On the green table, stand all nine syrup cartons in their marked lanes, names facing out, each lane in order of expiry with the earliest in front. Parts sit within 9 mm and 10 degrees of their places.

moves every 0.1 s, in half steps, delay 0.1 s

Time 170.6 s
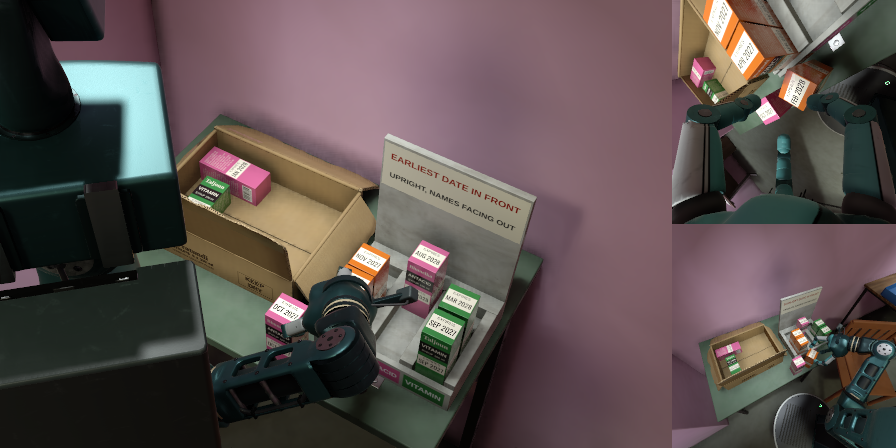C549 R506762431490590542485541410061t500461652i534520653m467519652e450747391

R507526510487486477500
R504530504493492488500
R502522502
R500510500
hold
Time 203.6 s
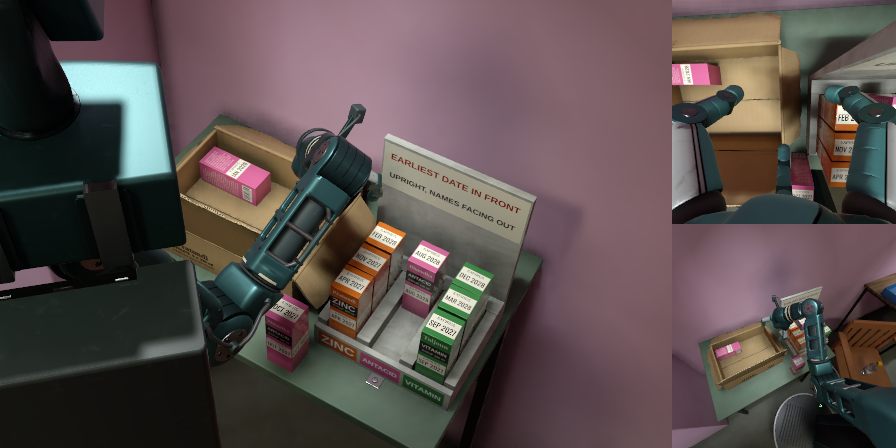C549 R503759491512594533556521420104t500440653i552530653m448530653e466741417

R424526572495450490500
R422528571495450490500
R422526569495450490500
R420526567495450488500
R420526567497452488500
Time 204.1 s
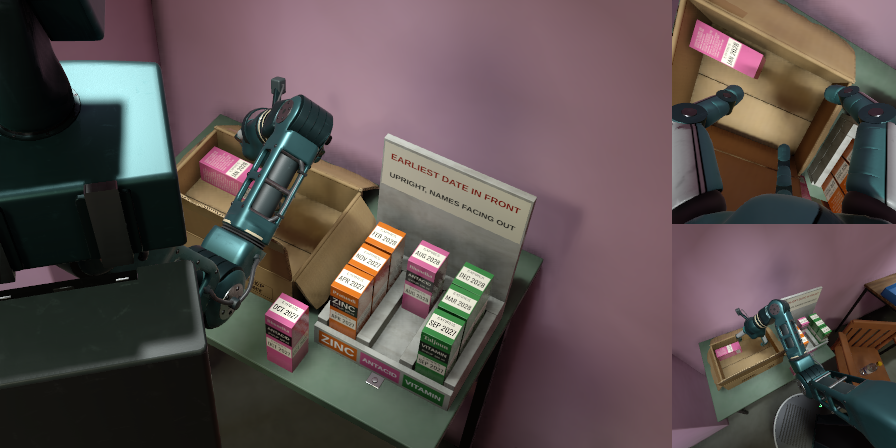C549 R482766510507595532588509453104t500440653i552530653m448530653e463736430

R420528565497452490500
R428528558495458490500
R439530548496464492500
R456534535498472494500
R471538522500482496500
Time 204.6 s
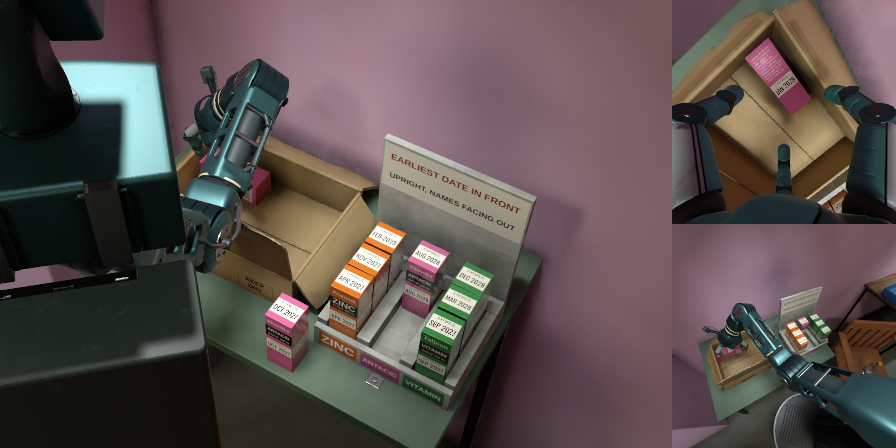C549 R462775525504595530600499490104t500440653i552530653m448530653e459727444

R485534509500492498500
R496528502
R502516500
hold
hold
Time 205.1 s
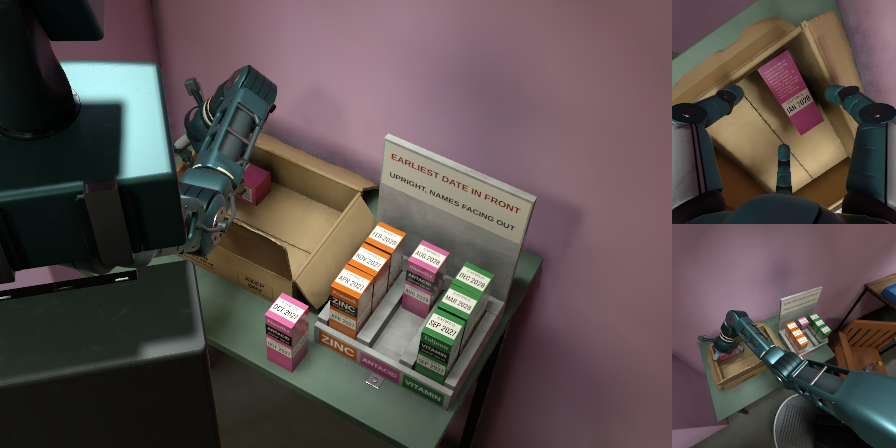C549 R460782527504595530600497496104t500440653i552530653m448530653e458726446

hold
R500510498
R502522498
R504528496
R504526498
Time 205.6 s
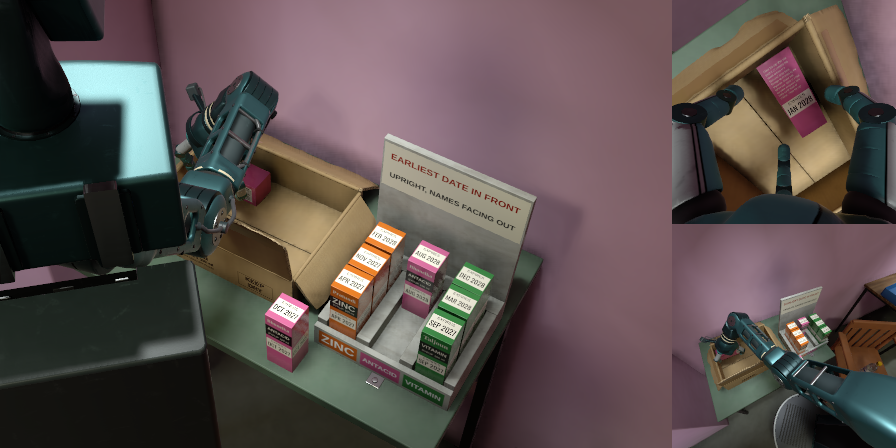C549 R460786527504595530600497496104t500440653i552530653m448530653e458727446

R502526498
R502524498500502500500
R502520498
R502518498
R500514500
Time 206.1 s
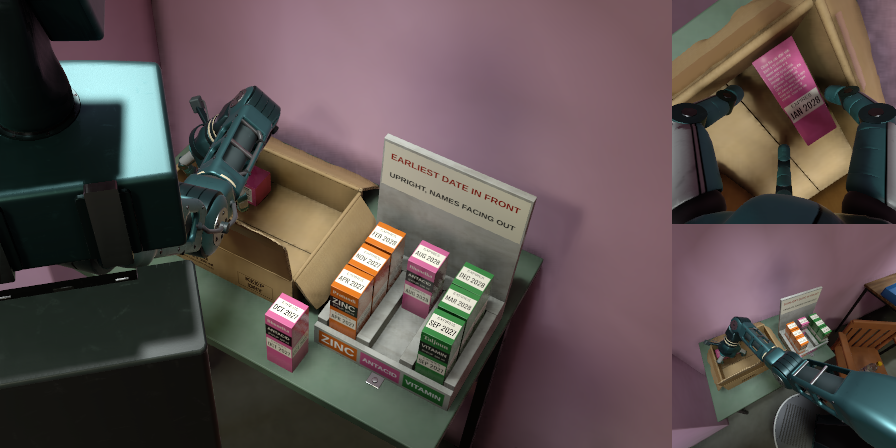C549 R461792527504595530600497495104t500440653i552530653m448530653e459726446

R500510500
hold
R498502498
R492500492
R489500483
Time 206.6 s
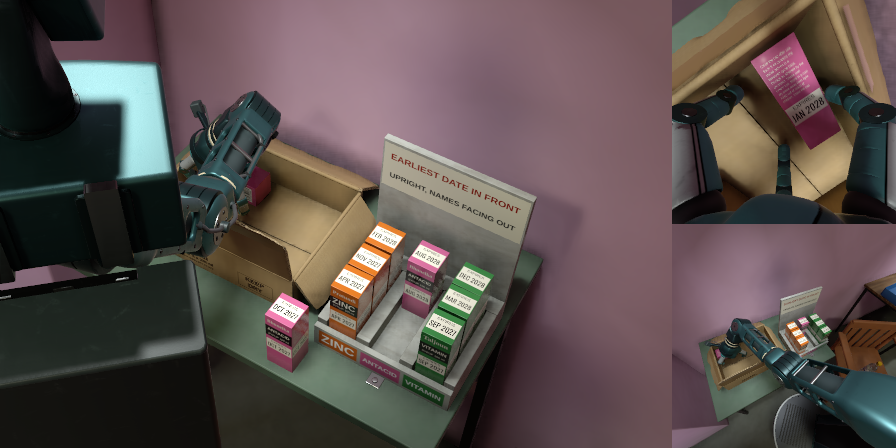C549 R460793526504595530600497495105t500440653i553531653m448530653e458727445

R489502481i499499500
R491502483i498499500
R496496494i497498500
R502490504t500503500i499500500m502499500
R507488512t500508500m506496500
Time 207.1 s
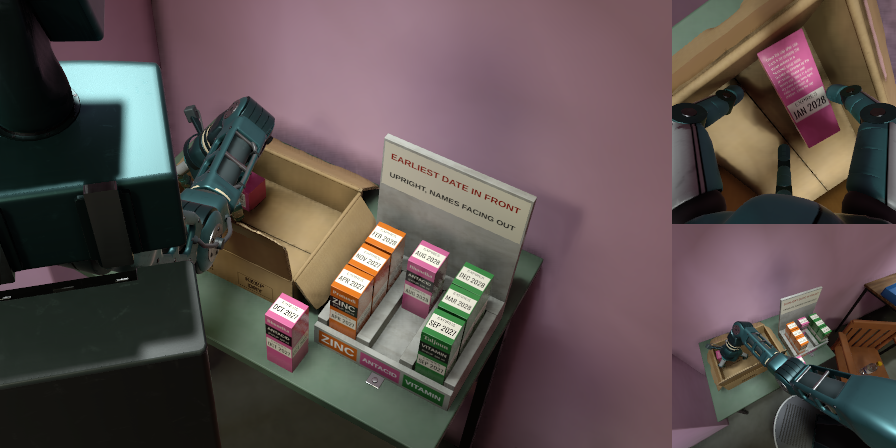C549 R459792523504595530600497495104t500440653i553530652m448530653e457730442

R509492513t500501500i498499500m501499500
R507494512t500503500i492495500m505497500
R507494512t500500499i496497500m502499500
R507494512i496497500m504498499
R507496510t500501500i496497500m504498500
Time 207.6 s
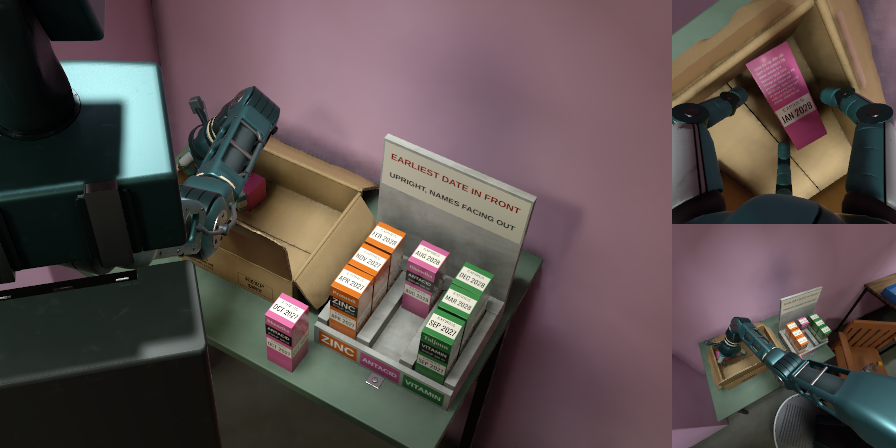C549 R461791527504595530600497495093t500445652i548528652m453527653e459726446

Rt500504500
R502500502t500502500i497498500m503498500
Rt500507499i492496499m509495499
Rt500512499i486492498m515491498
Rt500513499i485491498m515491498
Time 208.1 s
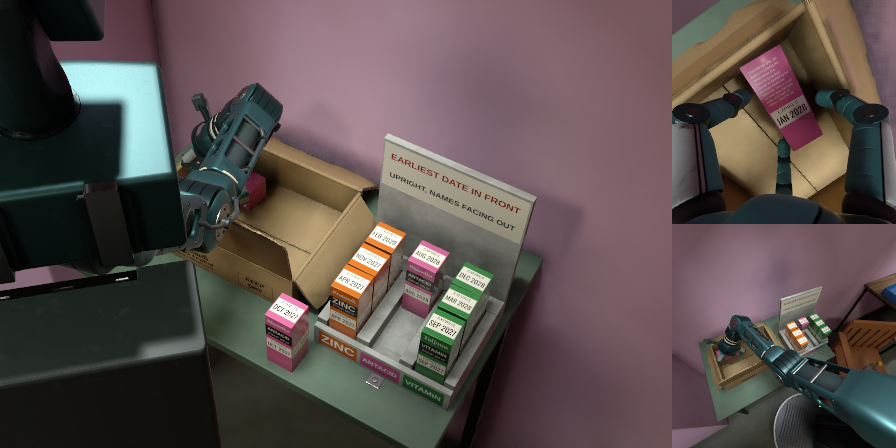C549 R462790528504595530600497495074t500452652i539522652m462522652e459725447

Rt500497501i505503501m494503501
Rm487507501
Rm485509501
R498500500500504500500t500497500m494503500
R496502500500510500500m499500500
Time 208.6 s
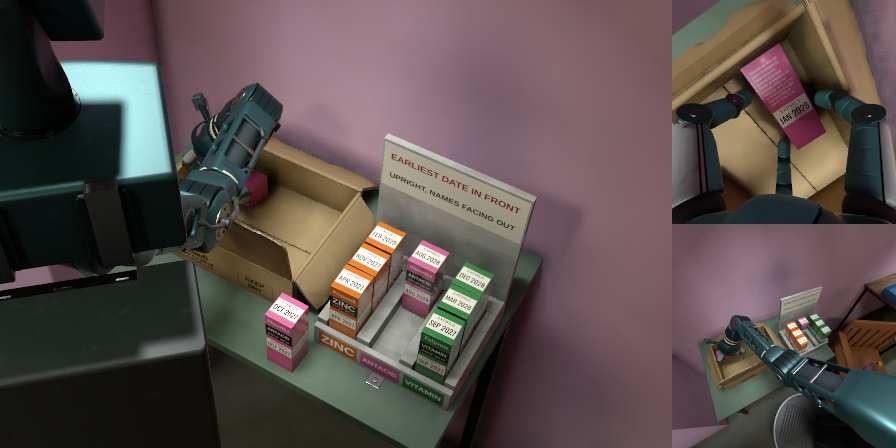C549 R462790528505595530600497494085t500450653i543525653m455526652e459726446

R496506500500510500500m502499500
R496512500500508500500
R498516500
R500520498
R500518500
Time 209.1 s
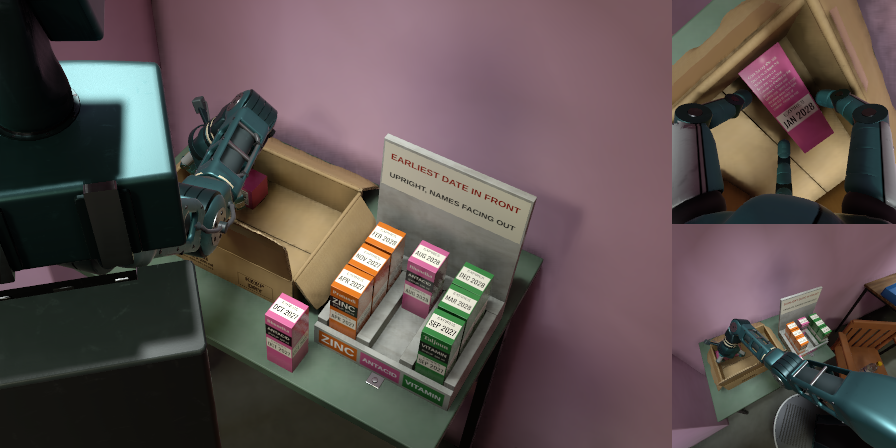C549 R461794527506595529599497488084t500450653i544525653m456525652e458726446

R500514500
R500508500
hold
R500500500
Rt500502500i498499500m502499500
Rt500508500i493496500m507496500
Rt500512500i490494500m510494500
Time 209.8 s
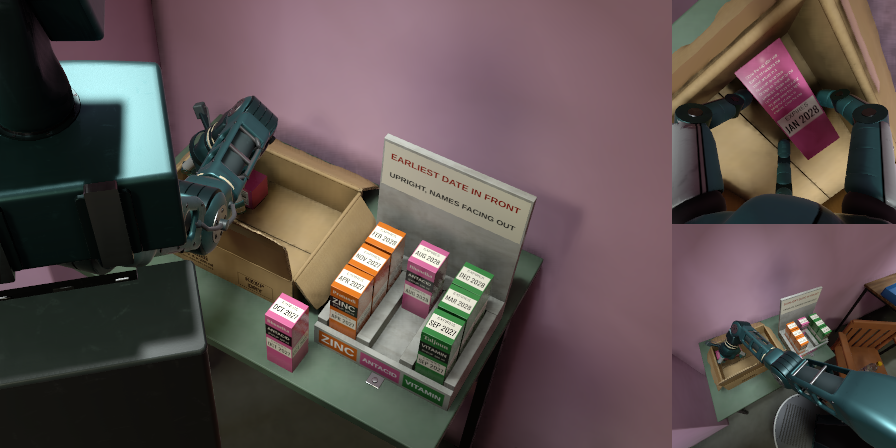C549 R461796528506595529599497488080t500452653i542524653m458524653e458726446

Rt500512500i500500499m510494500
Ri499500500
Rt500502499i494497499m503498499
Rt500504498i487492498m506496498
Rt500507497i483490496m510494496
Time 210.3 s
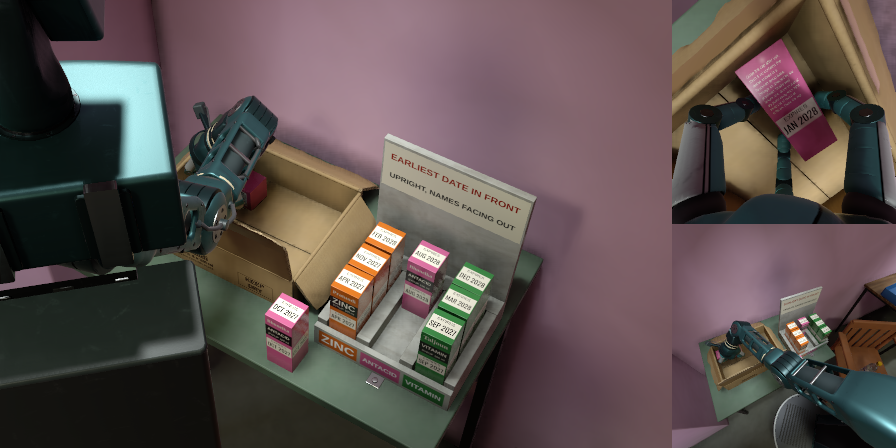C549 R461796528506595529599497488063t500462652i539522653m468518652e458726446

R500498500m509495497
R500484500t500510498i482490496m512493497
R500466500
R500452500
R500444500
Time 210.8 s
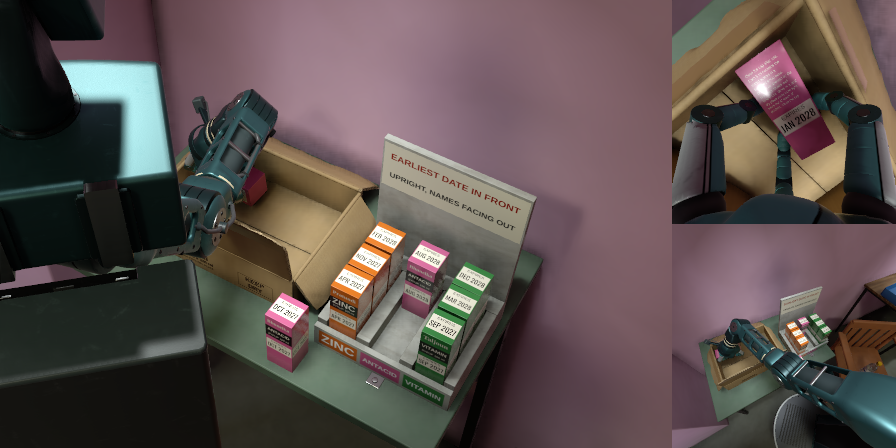C549 R461790528506595529599497488055t500467651i538522653m472516651e458727445

R500452500
R500466500
R500482500
hold
hold
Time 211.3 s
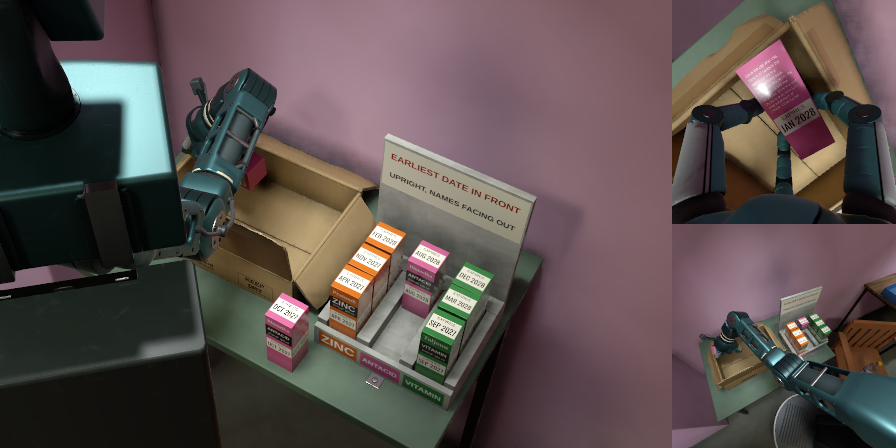C549 R461782528506595529599497488055t500467651i538522653m473516651e458727445

hold
R502496494500512500500
R505494486500526500500
R505492476498540502500
R508490468498552504500
R510488463498560504500
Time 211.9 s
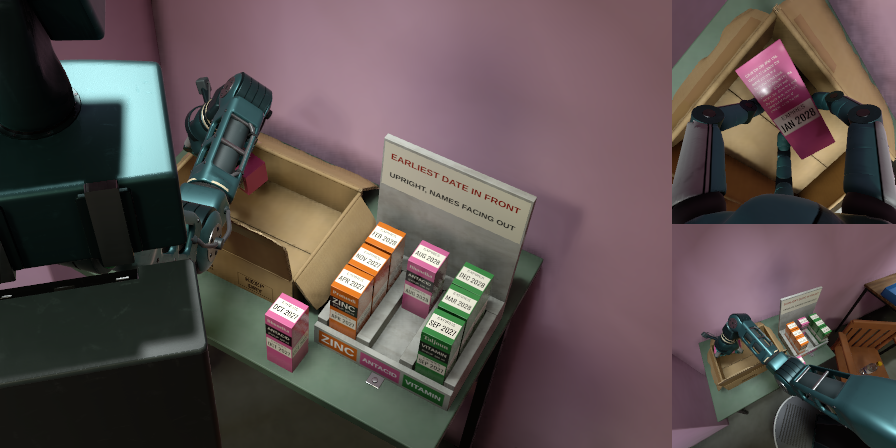C549 R462781524512596526594498466055t500468651i538522653m473516651e455733438

R512486459500566504500
R514484459500568504500
R514488459500566504500
R512492463500562504500
R510498467500554502500
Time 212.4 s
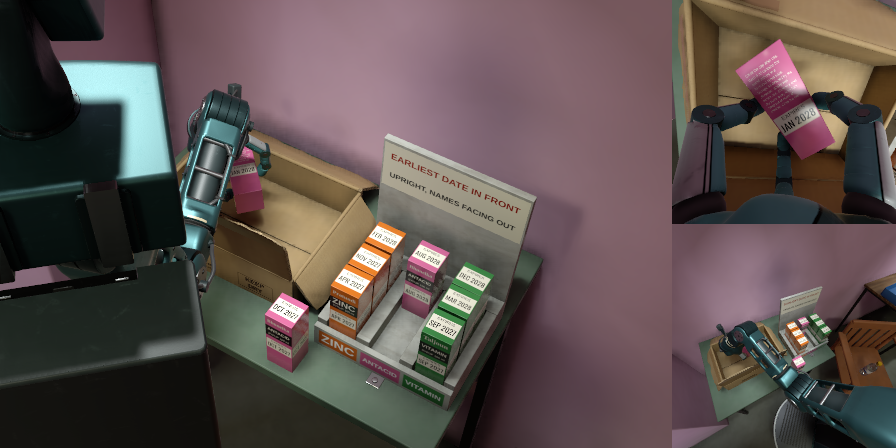C549 R466778513520597515558501419055t500468651i538522653m473516651e451740426

R508512472500542502500
R505526478500532502500
R503538488500518500500
R502544496
R500544498
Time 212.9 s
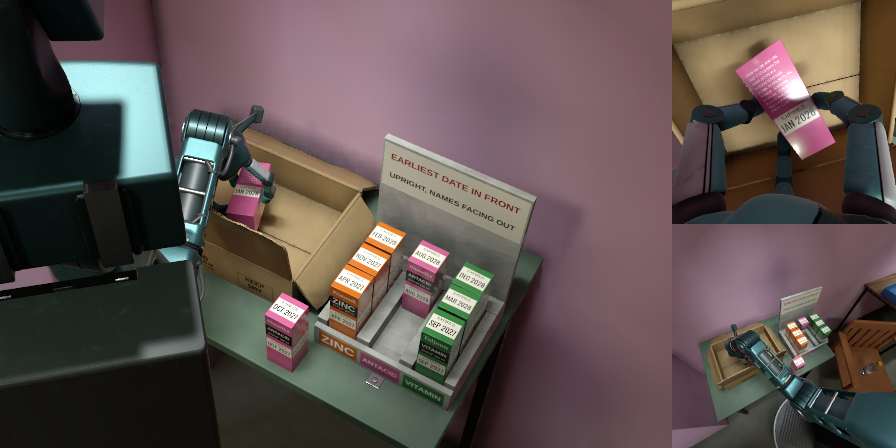C549 R468784507523597509531501405055t500468651i538522653m473516651e449742421

R500542500500500500500
R500534500
R500524500
R500518498
R500514498
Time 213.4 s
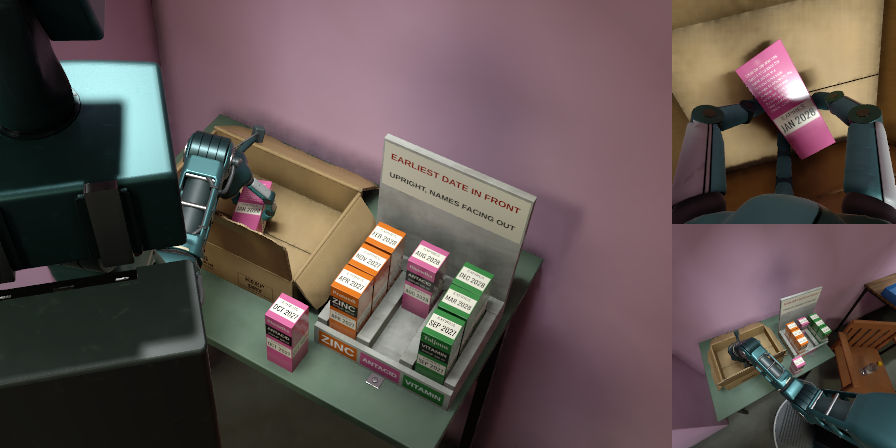C549 R468793507523597509531501405055t500468651i538522653m473516651e449742420

R500508500
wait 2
Rm507496498
Rt500500499i487493497m502499499
Rt500491501i496498499m493504501
Rt500486502i503501500m487508501
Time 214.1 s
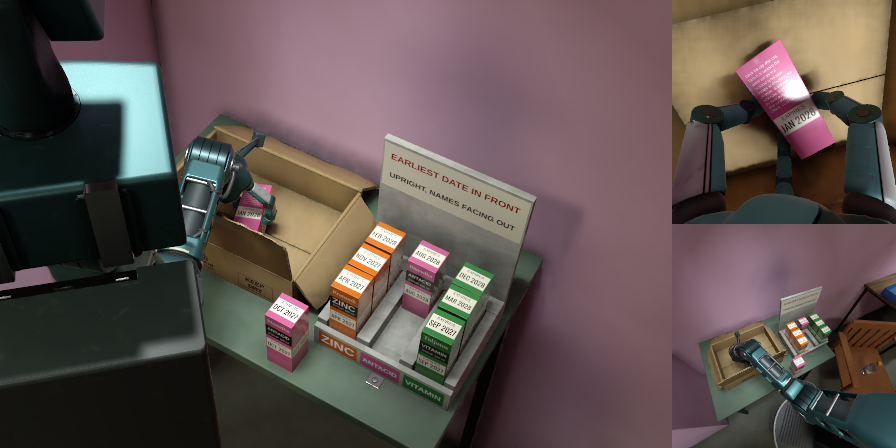C549 R468795507523597509531501405057t500466651i538522653m472516651e449742420

Rt500485502i503502500m486508501
Rt500490501i504502500m488507501
Rt500496500m495503500
Rt500500499i501501500m499501500
R500498500t500501500
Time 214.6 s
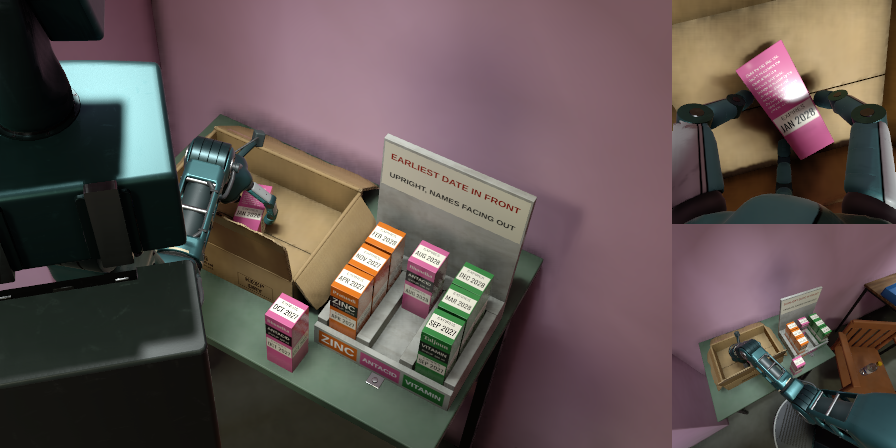C549 R468795507523597509531501405080t500451653i542524652m458524652e449742420

R500484500
R500468500
R500456500500498500500
R502454502498492502500
R506458506496480504500
